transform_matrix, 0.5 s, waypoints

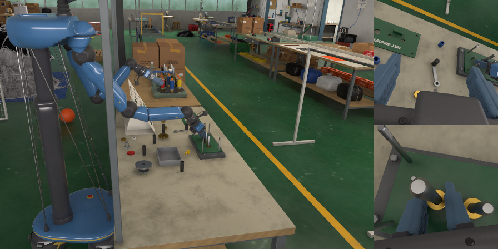R 721 -358 852, 61 9 -79, 14 -99 0, 26. L 581 4 1108, 77 -33 -54, -22 -94 25, 94. Base. Camera -159 -1866 1621, 42 83 -37, 90 -44 3
right matrix: 0.782 0.140 0.607 0.721 0.109 -0.990 0.089 -0.358 0.613 -0.003 -0.790 0.852; gripper: 0.026
left matrix: 0.593 -0.220 0.774 0.581 0.074 -0.943 -0.325 0.004 0.801 0.251 -0.543 1.108; gripper: 0.094
base: 0.000 0.000 0.000

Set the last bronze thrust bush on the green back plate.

right matrix: 0.782 0.140 0.607 0.721 0.109 -0.990 0.088 -0.357 0.613 -0.003 -0.790 0.849; gripper: 0.041
left matrix: 0.593 -0.221 0.774 0.581 0.075 -0.943 -0.326 0.004 0.802 0.251 -0.543 1.108
